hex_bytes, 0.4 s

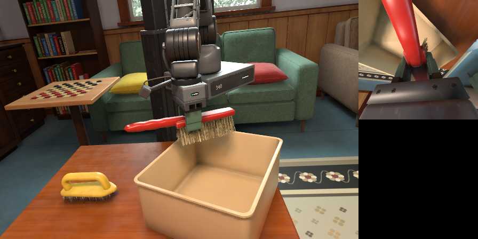R 2 258 584, 0 100 1, -32 -1 95, 36. Camera 477, -4 39 92, 99 10 0

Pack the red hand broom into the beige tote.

63058B7FF7F88017A0FF2
